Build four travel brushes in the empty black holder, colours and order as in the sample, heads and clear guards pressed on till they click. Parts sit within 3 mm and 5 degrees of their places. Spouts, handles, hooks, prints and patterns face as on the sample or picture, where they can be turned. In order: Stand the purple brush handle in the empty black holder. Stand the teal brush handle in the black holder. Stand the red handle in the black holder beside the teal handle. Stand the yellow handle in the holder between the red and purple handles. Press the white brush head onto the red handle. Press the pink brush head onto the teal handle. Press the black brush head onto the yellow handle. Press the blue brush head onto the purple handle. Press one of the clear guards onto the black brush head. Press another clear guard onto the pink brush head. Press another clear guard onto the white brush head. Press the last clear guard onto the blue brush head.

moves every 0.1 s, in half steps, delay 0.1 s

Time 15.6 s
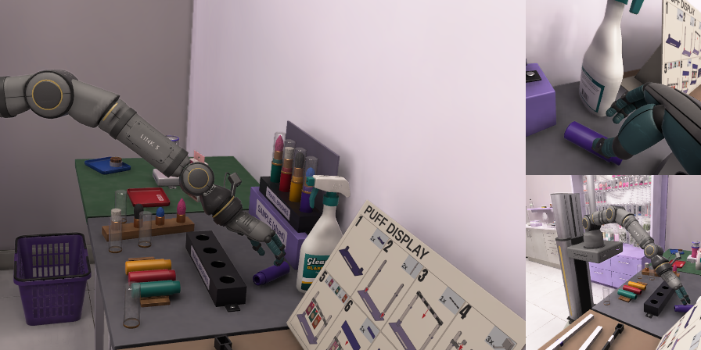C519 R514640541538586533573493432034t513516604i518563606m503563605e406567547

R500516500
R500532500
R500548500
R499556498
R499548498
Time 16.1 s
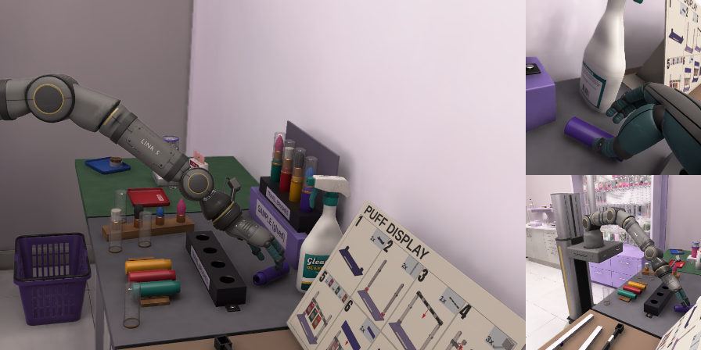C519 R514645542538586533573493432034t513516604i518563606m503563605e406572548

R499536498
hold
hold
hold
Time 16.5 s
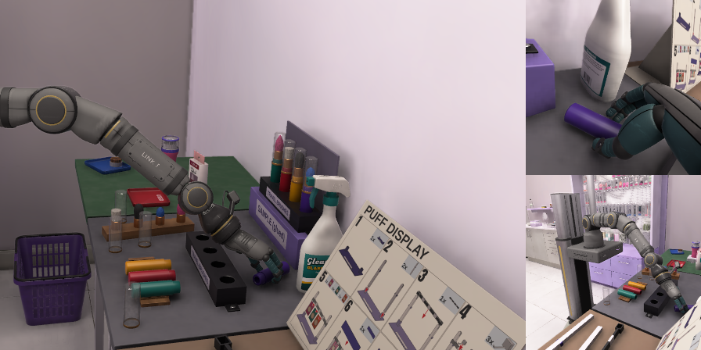C519 R514650541538586533573493432034t513516604i518563606m503563605e407576548

R500500500
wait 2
Rt500505500i500494500m500495500
hold
Rt500505500i500494500m500495500
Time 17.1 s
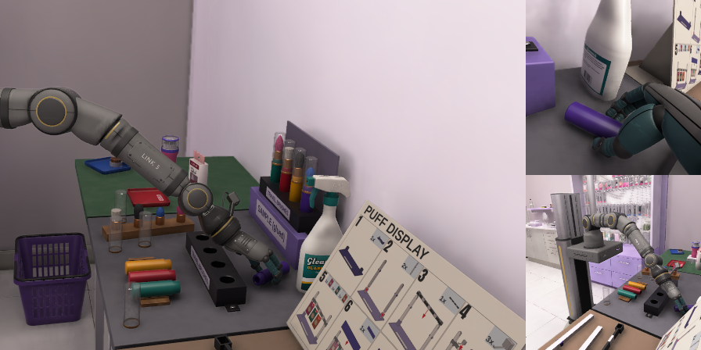C519 R514651541538586533573493432027t513519604i518559606m503559605e407576548

Rt500504500i500496500m500495500
Rt500499500i500499500m500494500
Rt500503499i500496499m500499499
Rt500508498i500494498m500499499
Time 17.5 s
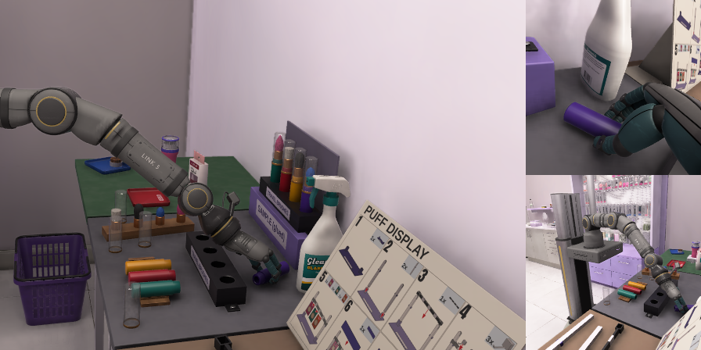C519 R514651541538586533573493432025t513519605i518557606m503556606e407576548

Rt501513497i499493498m500499499
R500492500498500501500i499493498m500497499
R500478500496500500500t501512497
R499464498487496506500
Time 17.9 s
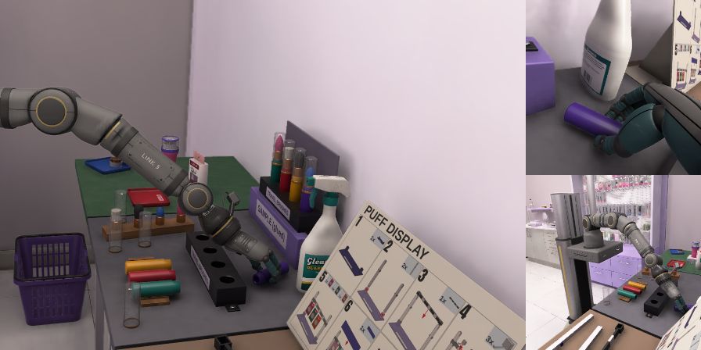C519 R514650541538587532573493432023t513521604i517556605m503556605e407575548

R495454496477494512500i500492498
R491452494467490519500
R487452491459488521500
R482454487456486524500
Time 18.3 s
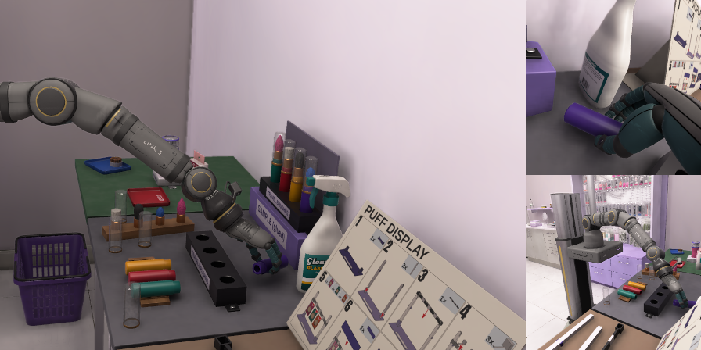C519 R513643540530593521577489437023t513521604i518556605m503557605e406570550

R480456484454488525500
R478460483454488525500
R476464482452488526500
R475468480452486526500
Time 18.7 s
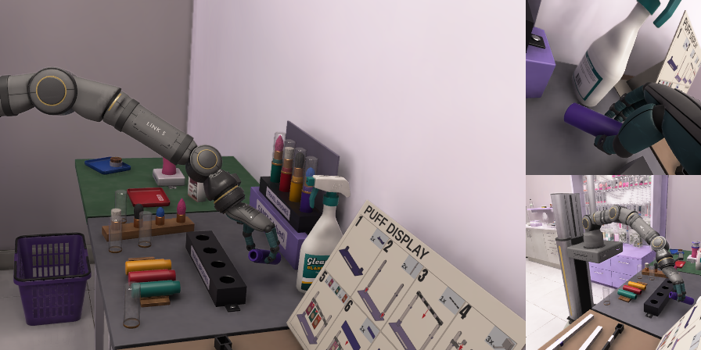C519 R509637537517599499583485446023t513521604i518556605m503557605e405567553

R475470480452486526500
R475472480454486525500
R474474481454486525500
R473476479454488525500
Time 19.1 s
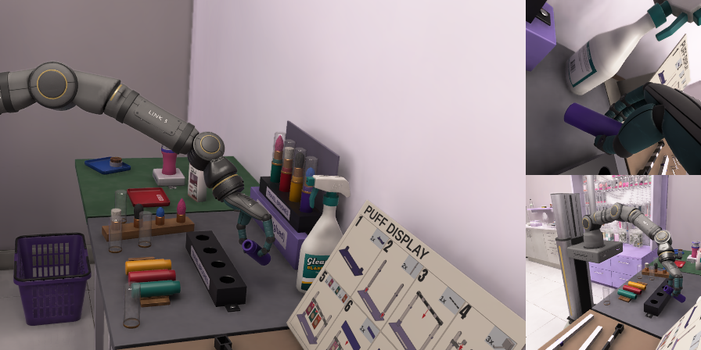C519 R505633533505597475588484456023t513521604i518556605m503557605e404565556

R473478479452488526500
R474482478451488524500
R474484481454486525500
R474488481454486525500
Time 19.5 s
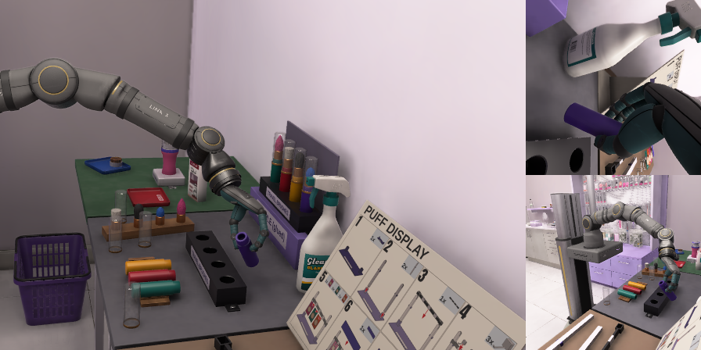C519 R501630529495587452593487466023t513521604i518556605m503557605e403565560

R475490483454486525500
R475494480452488526500
R476498482452488526500
R480502484454488525500e498518515
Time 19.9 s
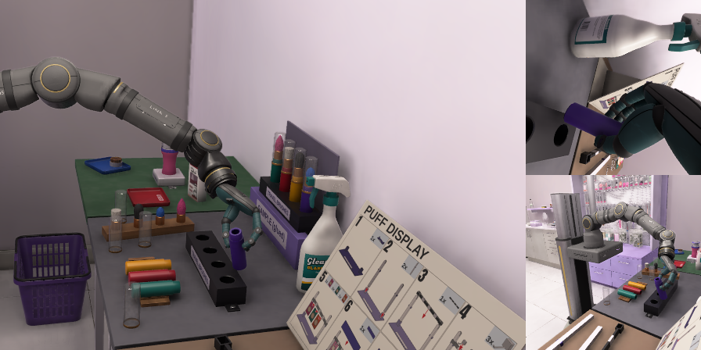C519 R497628526488572431597492475023t513521604i518556605m503557605e403566563

R482506487457488522500
R487510491464490518500
R491510494471492514500
R496508498480494510500
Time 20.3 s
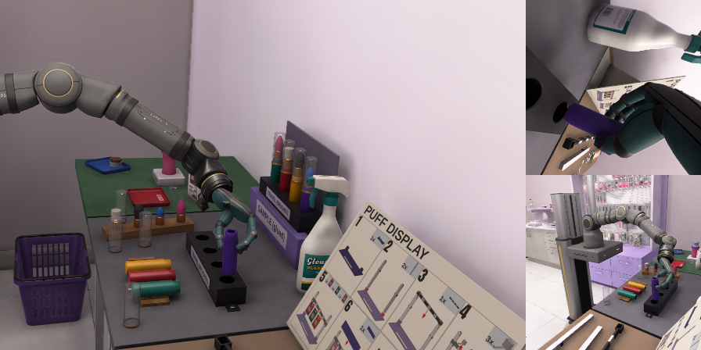C519 R494629524486555417598498482023t513521604i518556605m503557605e403570566

hold
hold
hold
hold
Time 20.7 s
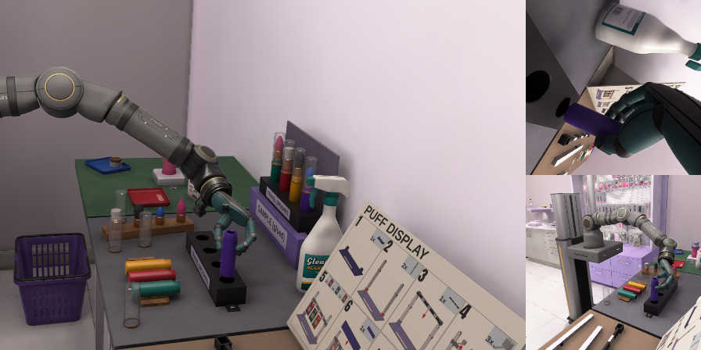C519 R494629524486550415599500484023t513521604i518556605m503557605e403571566

R499504498501500497500
R500508500
R502516499502500496500
R502520499
R501526497
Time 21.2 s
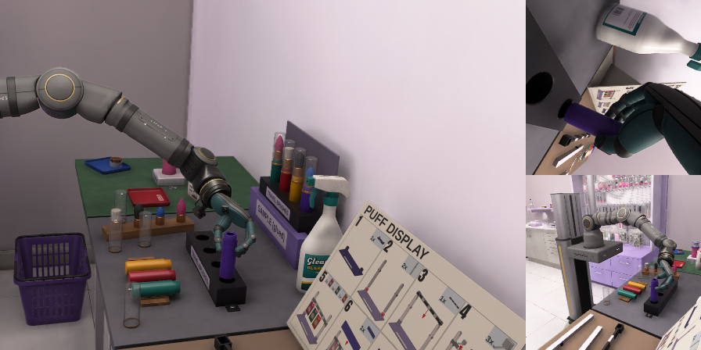C519 R494631524486551415599499484023t513521604i518556605m503557605e403572566

R499530498
R499536498
R500540500
R500536500
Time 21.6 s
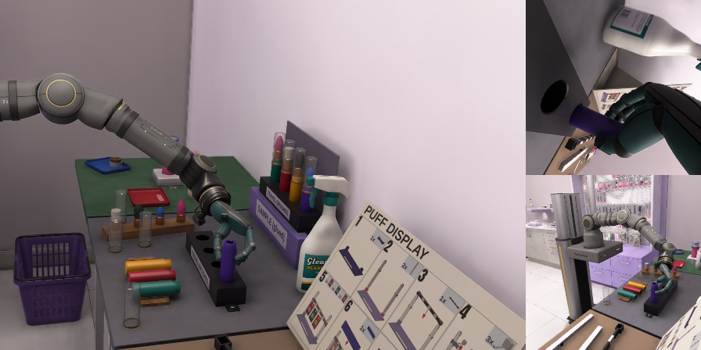C519 R494636524487551415599499483023t513521604i518556605m503557605e404576566

R500528500
R500516500
R500508500
hold
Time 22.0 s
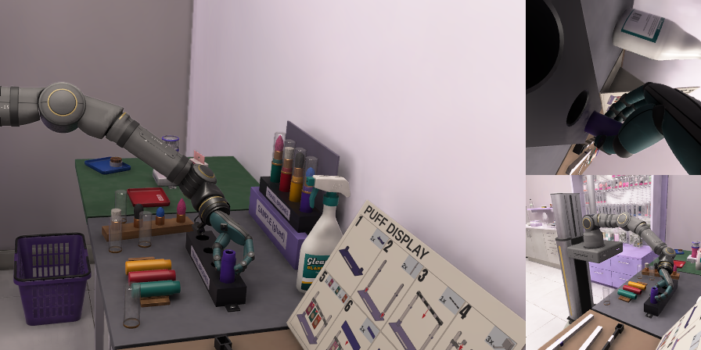C519 R494640524486551415599499483023t512521604i518556605m503557605e404579565

hold
R500500500500500500500t502508499i500494499
Rt501503500i500498500m500499500
Rt500499500i500501500m500501500
Rt500499500i500501500m500502500
Rt500498500i500502500m500502500
R500496500t500498500i500502500m500503500
R502484506t500497500i500504500m500503500
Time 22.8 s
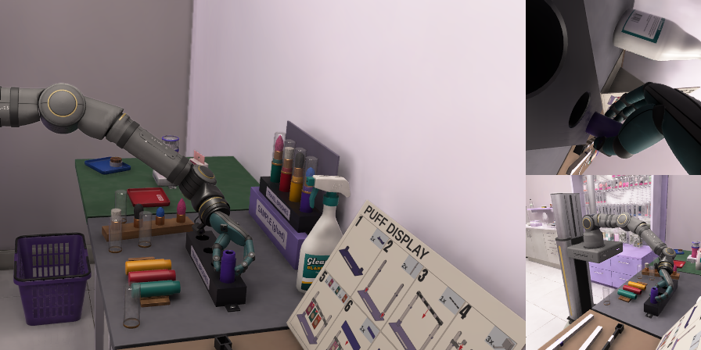C519 R494640524486551415599499483028t512518604i518559606m503559606e404579565

R504466517i500504500m500504500
R504442533503504498500
R505420544504510495500t501500500m500501500
R497404552511520491500t501500500
